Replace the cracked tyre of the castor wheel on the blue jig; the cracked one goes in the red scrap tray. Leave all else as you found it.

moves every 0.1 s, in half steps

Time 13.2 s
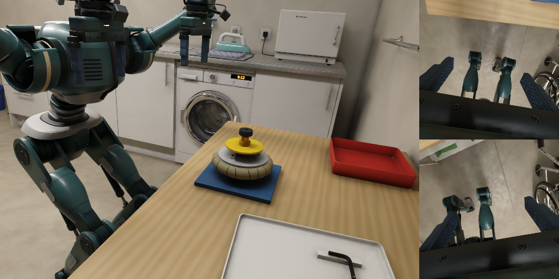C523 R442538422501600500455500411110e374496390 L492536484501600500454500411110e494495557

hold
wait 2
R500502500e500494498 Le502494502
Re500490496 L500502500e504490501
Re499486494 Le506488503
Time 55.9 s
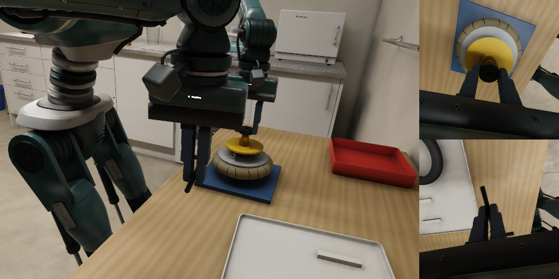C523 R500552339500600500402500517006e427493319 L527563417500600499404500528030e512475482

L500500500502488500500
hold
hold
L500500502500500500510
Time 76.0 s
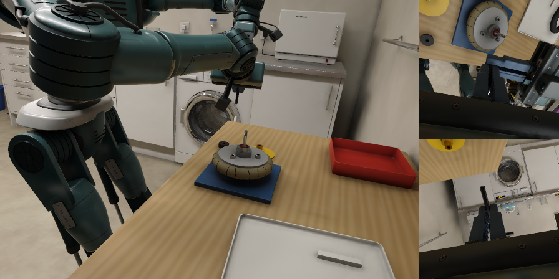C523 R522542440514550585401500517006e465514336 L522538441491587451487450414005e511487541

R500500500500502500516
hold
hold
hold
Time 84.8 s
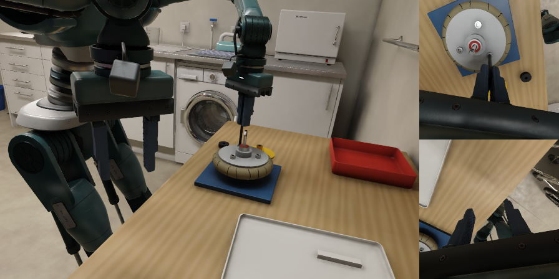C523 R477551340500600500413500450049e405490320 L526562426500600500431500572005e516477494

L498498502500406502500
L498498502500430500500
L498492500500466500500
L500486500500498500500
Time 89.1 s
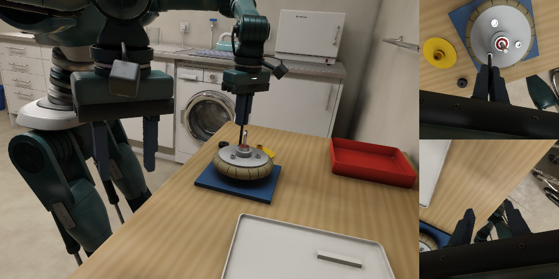C523 R477552340500600500413500450049e405489320 L525562426500600500418500443005e518489499

L500500500500474500500
L498500500500442500500
L498500498500414500500
L498500498500396500500e499490494
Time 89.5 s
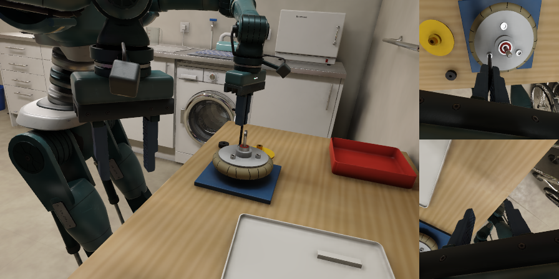C523 R477552340500600500413500450049e405489320 L525562426500600500446500416005e518489499

L500500496502386502500
L500500496502384502500
L500500496500384500500
L502500498500384500500
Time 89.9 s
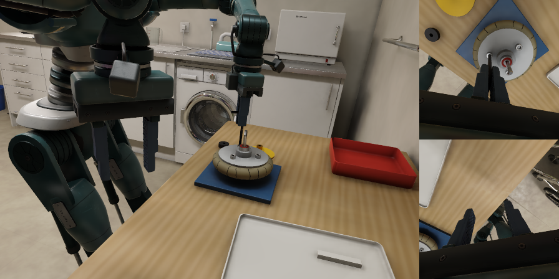C523 R477552340500600500413500450049e405489320 L525562425500600500529500404005e518488497

L502500498500384500500
L504500498502384500500
L504500498502386502500e497486494
L504500500500384502500
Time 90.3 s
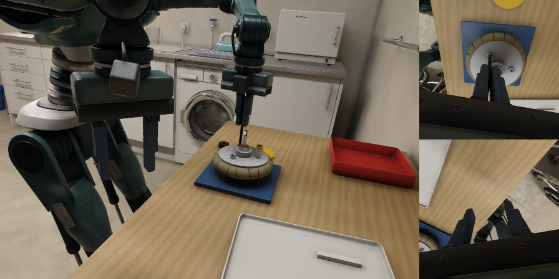C523 R477552340500600500413500450049e405489320 L525562425500600500592500461005e517486496

L504500500502384500500
L504500500502384500500
L504500501502384500500
L502500504500384500500
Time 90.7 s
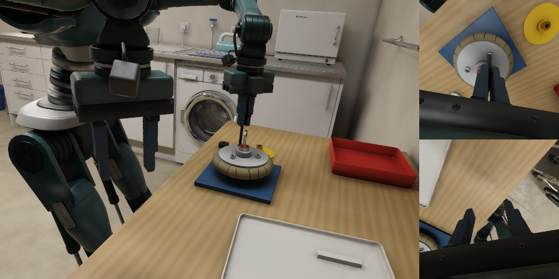C523 R477552340500600500413500450049e405489320 L526562425500600500593500536005e517484495

L502500504500384500500
L502500504502384502500
L502500504502384502500
L500500504502384500500e497484494
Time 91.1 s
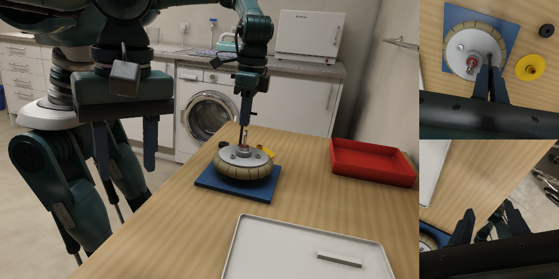C523 R477552340500600500413500450049e405489320 L527562425500600500521500598005e517483495

L499500504502384500500
L499500504500384500500
L499500504500384502500
L499500504500388502500
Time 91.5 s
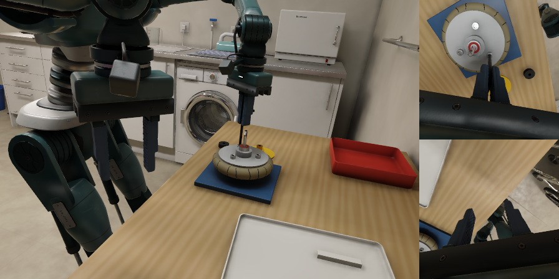C523 R477552340500600500413500450049e405489320 L527562426500600500438500579005e516479495

L498500502502406502500e495482493
L498500500502430500500
L498494500
L500488500500498500500
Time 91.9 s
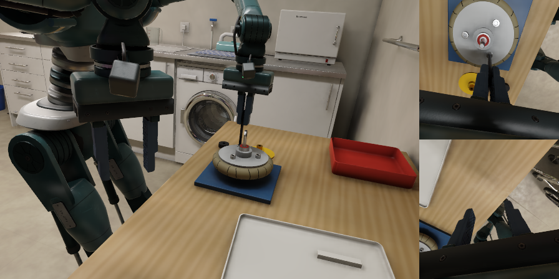C523 R477552340500600500413500450049e405490320 L526562427500600500408500538005e515476494

L500488500500526500500
L502492500500550500500
L502498498500578500500
L504500498498602500500
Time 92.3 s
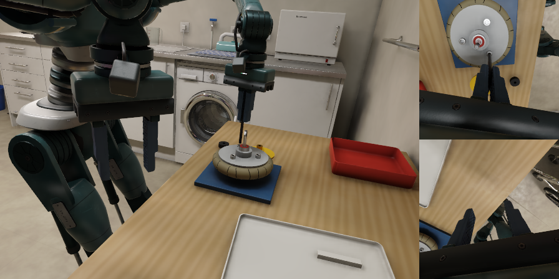C523 R477552340500600500413500450049e405490320 L526560426500600500427500568005e516477495

L504500498498612500500
L501498496498614498500
L500500496500616498500
L500500496500616498500
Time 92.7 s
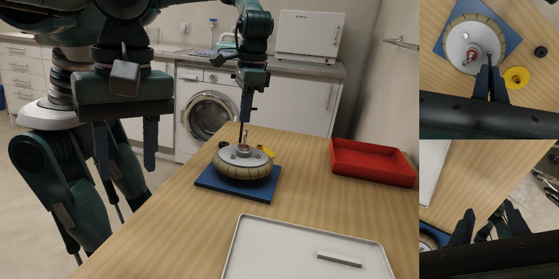C523 R477552340500600500413500450049e405490320 L527559426500600500504500600005e517481496

L500500496500614500500
L500500496498616500500e500504500
L498500496498616500500
L496500497500616498500
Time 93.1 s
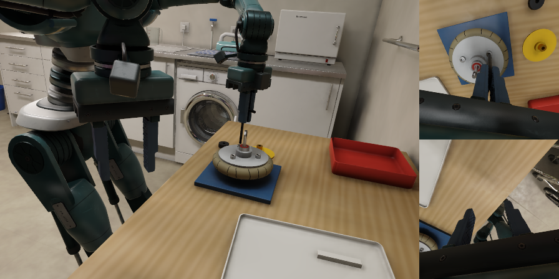C523 R477552340500600500413500450049e405490320 L527560425500600500572500569005e517483496

L496500499500614498500
L494500499500614500500
L496500500500616500500
L496500500498614500500
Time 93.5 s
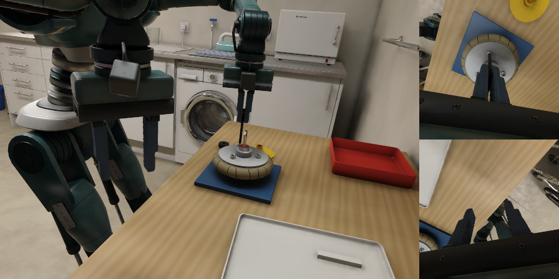C523 R477551340500600500413500450049e405490320 L525560425500600501598500479005e517485496

L496500502498614500500
L497500504500616500500
L498500502500616500500e500502504
L498500502500614498500
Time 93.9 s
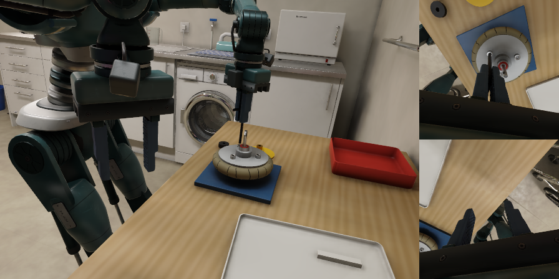C523 R477551340500600500413500450049e405490320 L525560425500600500547500412005e517487497

L499500504498616498500
L500500504500614500500
L502500504500614500500
L500500504500612500500
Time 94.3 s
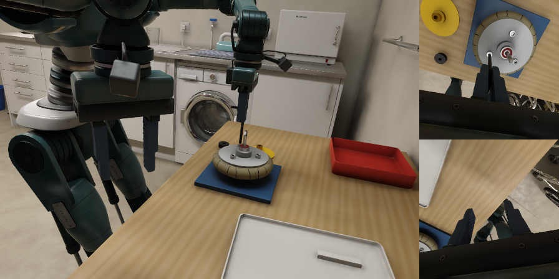C523 R477552340500600500413500450049e405489320 L525560426500600500463500407005e518488499

L500498504500594500500
L502498502500570500500
L502500500500540500500e500496498
L500502500500518500500
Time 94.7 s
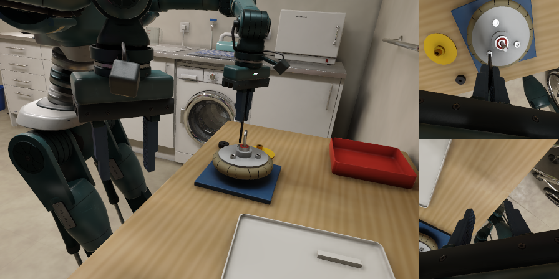C523 R477551340500600500413500450049e405489320 L525559426500600500420500440005e518489499

L500500500
hold
hold
L502502500
L502506500
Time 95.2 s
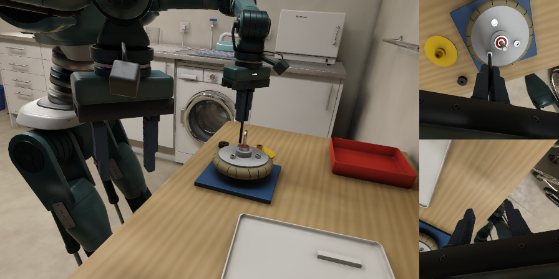C523 R477552340500600500413500450049e405489320 L525560426500600500419500442005e518489499

L500510500
L500512500
L500508500
hold
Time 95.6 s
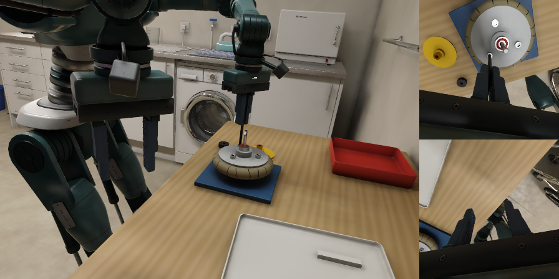C523 R477552340500600500413500450049e405489320 L525562426500600500419500442005e518490499

hold
L498500500500474498500
L498500498500444498500
L498500498500416500500
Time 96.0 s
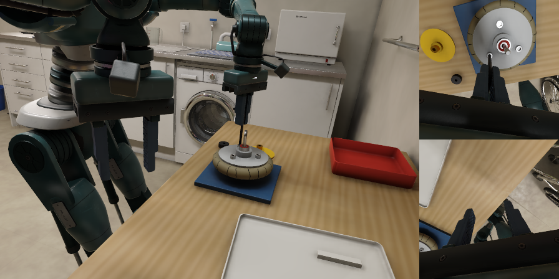C523 R477552340500600500413500450049e405489320 L525562426501600500432500426005e518489499

L500500496500396502500
L500500496500386502500
L500500496500384500500e499492492
L500500496500384500500
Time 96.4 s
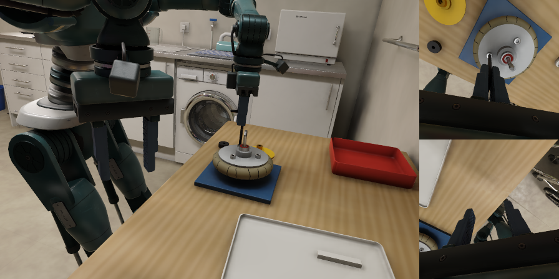C523 R477552340500600500413500450049e405489320 L525562426500600500509500400005e518489498

L501500496502384500500
L502500498502384500500
L502500498500384500500
L504500500500384500500e499492494
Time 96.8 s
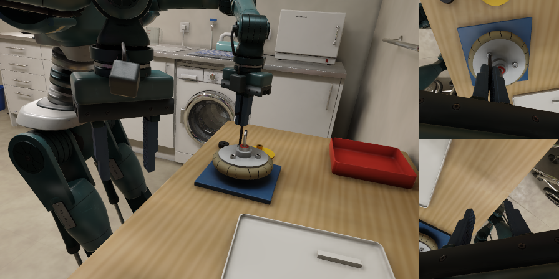C523 R477552340500600500413500450049e405489320 L525562425501600500582500443005e517488497

L504500500500384502500
L504500500500384502500
L504500500502384500500
L502500502502384500500
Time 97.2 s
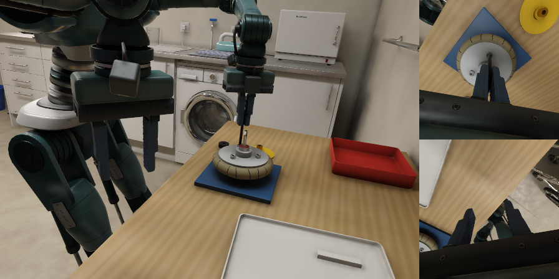C523 R477552340500600500413500450049e405489320 L526562425500600500599500516005e517486496

L502500502500384500500e498484500
L502500504500386502500
L502500504502386502500
L500500504502384502500
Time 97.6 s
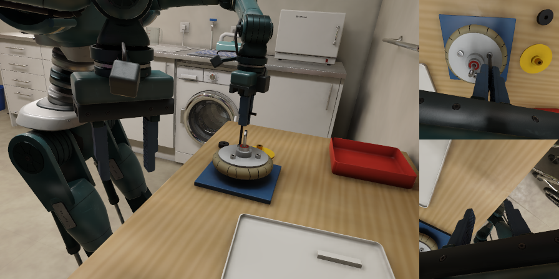C523 R477552340500600500413500450049e405490320 L527562425500600500542500591005e517484496

L500500504502384500500
L499500504500384500500
L499500504500384502500
L499500504500384502500
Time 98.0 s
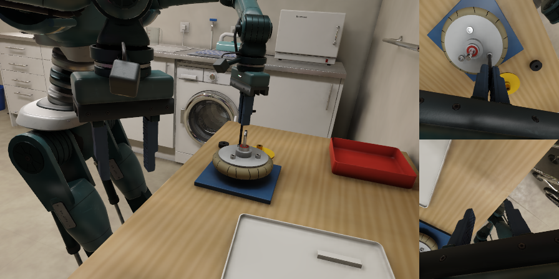C523 R477551340500600500413500450049e405490320 L527562426500600499467501594005e517481496

L498500502502388502500
L498500502502406502500
L498498500500430500500
L498492500500466500500
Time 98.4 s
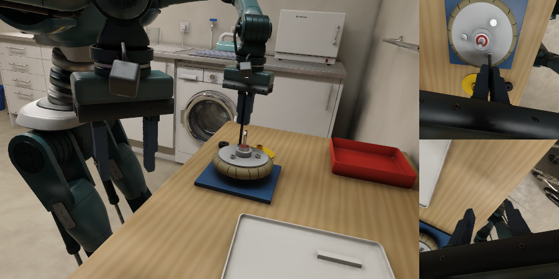C523 R477552340500600500413500450049e405490320 L526562427500600500409500541005e516479496

L500486500500498500500
L500488500500526500500
L502494500500550500500
L502498498500578500500e500502502
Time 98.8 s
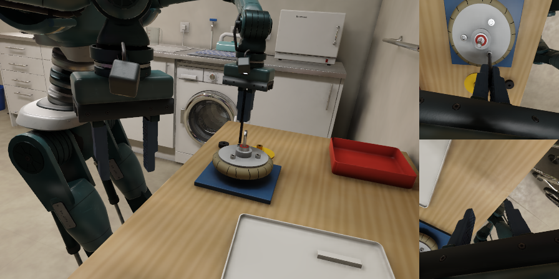C523 R477551340500600500413500450049e405490320 L526559427500600500416500555005e516479496

L502500498500602500500
L501500496500614498500
L503500496498614498500
L501500496498614500500
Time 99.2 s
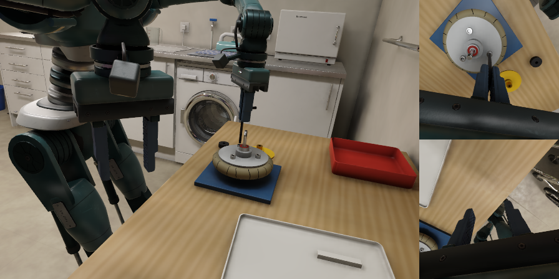C523 R477552340500600500413500450049e405489320 L527559426500600500472500596005e517481496

L500500496500614500500
L500500496500614498500
L498500496498616498500
L498500498498616500500
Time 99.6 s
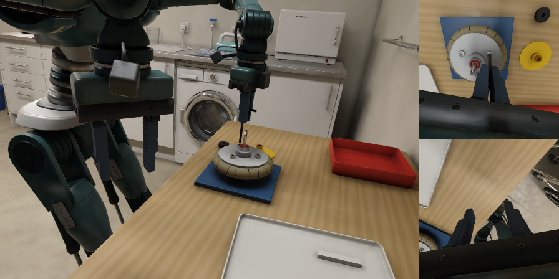C523 R477552340500600500413500450049e405489320 L526559425500600500564500577005e517484496

L496500499500616500500
L496500499500614500500e500502498
L496500499500614498500
L496498500498614498500
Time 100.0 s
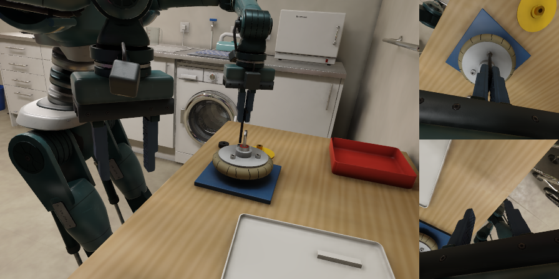C523 R477552340500600500413500450049e405489320 L526559425500600500600500501005e517485496

L496500500498616500500
L498500502500616500500
L498500502500614500500
L497500504500616500500
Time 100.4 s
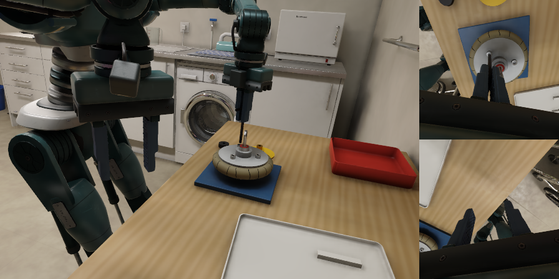C523 R477552340500600500413500450049e405489320 L525559425500600500565500424005e518487497

L497500504500614500500
L498500502498614498500e500496504
L500500502498616498500
L502498504500616500500
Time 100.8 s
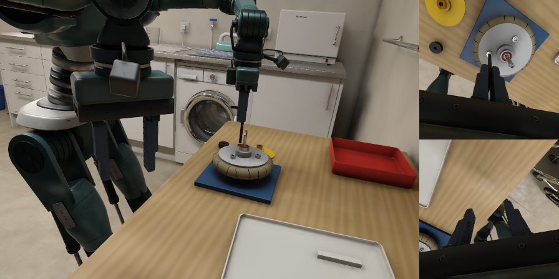C523 R477551340500600500413500450049e405489320 L525559426501600499483500401005e518487499

L502500504500610500500
L502500504500594500500
L500500502500570498500
L500500502500540498500
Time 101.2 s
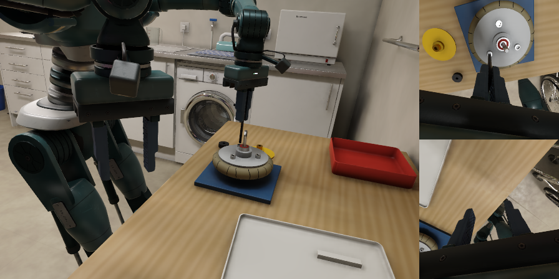C523 R477552340500600500413500450049e405489320 L525559426500600500424500435005e518489499

L500500500500518500500
hold
L500500500
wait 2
L500502500
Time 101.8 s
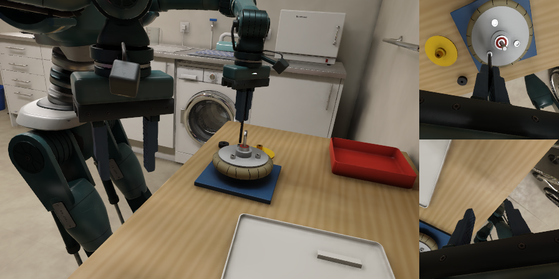C523 R477552340500600500413500450049e405489320 L525559426500600500419500441005e518489500

L500506502
L500510502
L500512500
hold
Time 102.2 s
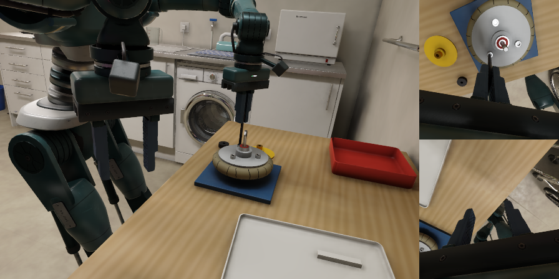C523 R477551340500600500413500450049e405489320 L525561427500600500419500441005e518490500

hold
hold
L500498498
L500492498
L500490498
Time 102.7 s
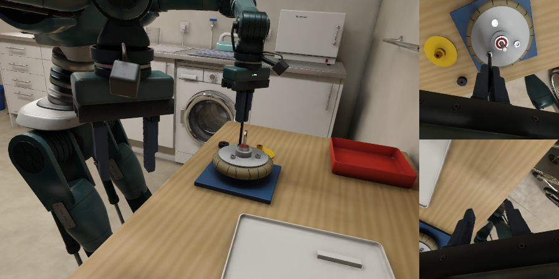C523 R477552340500600500413500450049e405489320 L525560426500600500419500441005e518489499

hold
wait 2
L500502502
L500504502
L500510502
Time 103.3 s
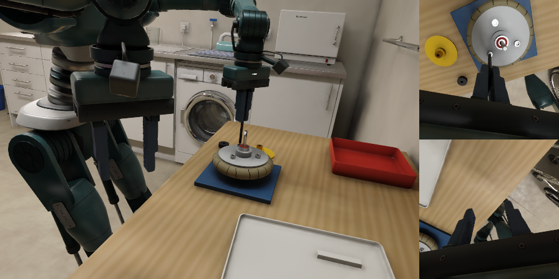C523 R477551340500600500413500450049e405489320 L525560427500600500419500441005e518489500

L500512500
L500508500
hold
hold
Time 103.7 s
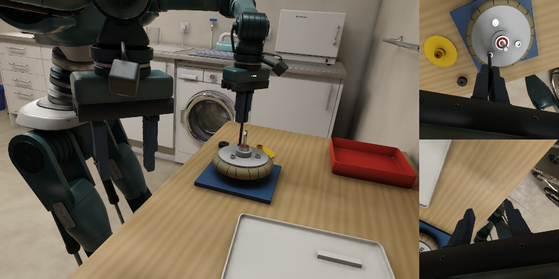C523 R477551340500600500413500450049e405489320 L525561427500600500419500441005e518490500

L500492498
L500476498
L500464500
L500466500
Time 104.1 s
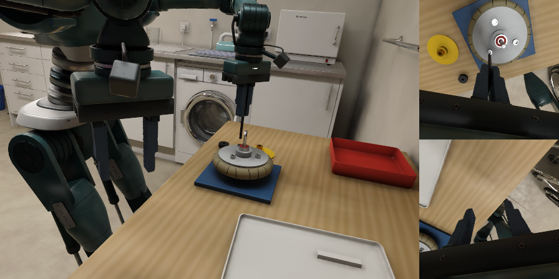C523 R477552340500600500413500450049e405489320 L525555427500600500419500441005e518488500

L500480500
L500494500
hold
hold
L500510500
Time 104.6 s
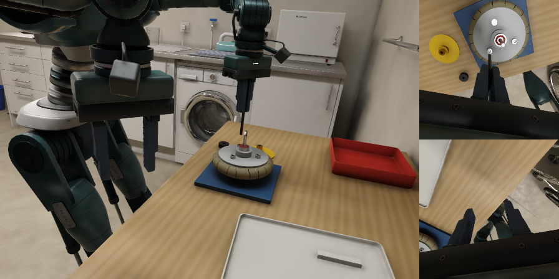C523 R477551340500600500413500450049e405489320 L525554427500600500419500441005e518486500

L500520500
L500526500
L500524500
L500514498
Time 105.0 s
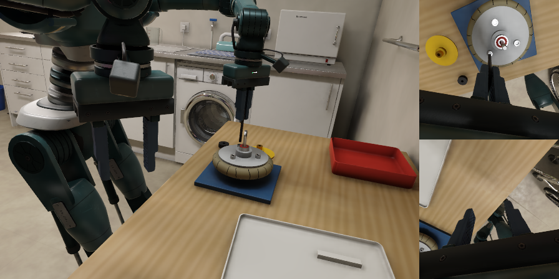C523 R477552340500600500413500450049e405489320 L525559427500600500419500441005e518489500

L500504498500498500500
hold
hold
L500502502
L502506502
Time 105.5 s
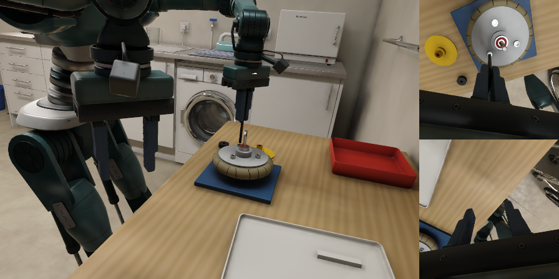C523 R477552340500600500413500450049e405489320 L525559426500600500420500441005e518489500

L502510502
L500512500
hold
L500506500
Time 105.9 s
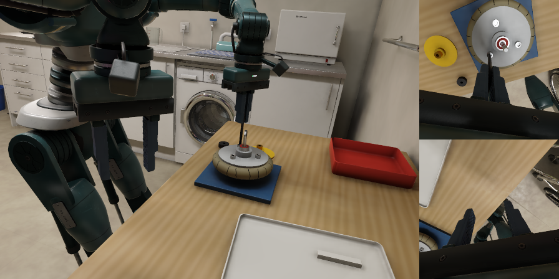C523 R477551340500600500413500450049e405489320 L525561427500600500420500440005e518490499

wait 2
L500498500
L498490500
hold
L500496500
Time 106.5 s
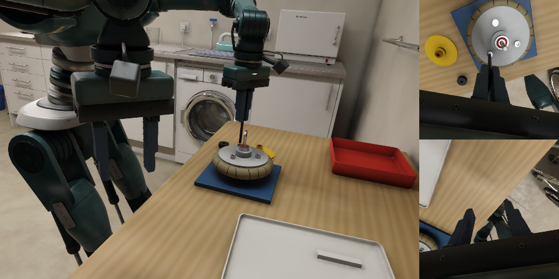C523 R477552340500600500413500450049e405489320 L525559427500600500420500441005e518489500

hold
hold
hold
L500502498
L500504498
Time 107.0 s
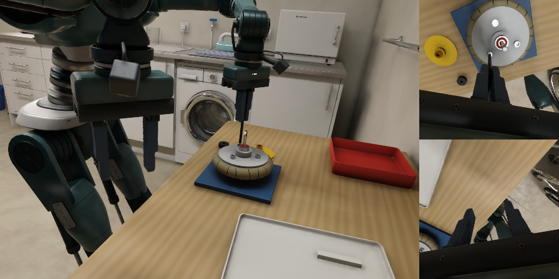C523 R477551340500600500413500450049e405489320 L525559426500600500420500441005e518490499

L500510500
L500512500
L500508500
hold
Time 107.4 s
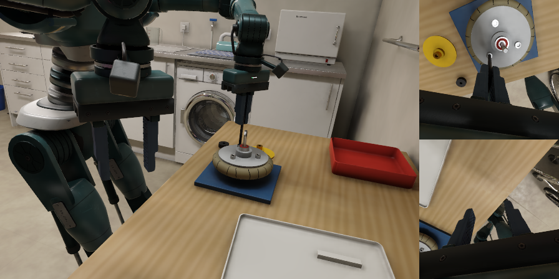C523 R477552340500600500413500450049e405489320 L525562426500600500420500441005e518491499

hold
L500500500500474500500
L498500500500444502500
L498500498500416502500e500494496
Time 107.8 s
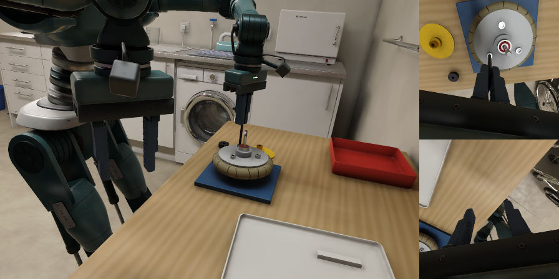C523 R477552340500600500413500450049e405489320 L525562426500600500440500420005e518491499

L498500498500396500500
L500500496502388500500
L500500496502384502500
L501500496500384502500
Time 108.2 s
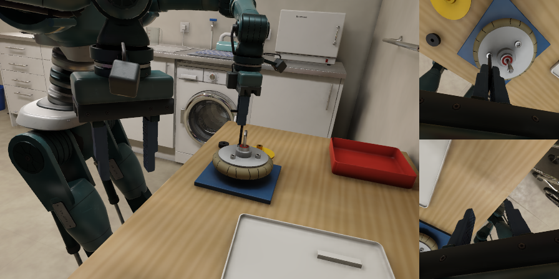C523 R477552340500600500413500450049e405490320 L525561425500600500521500402005e518489498

L502500498500386500500
L502500498500386500500e499490494
L504500498502386500500
L504500498502384500500
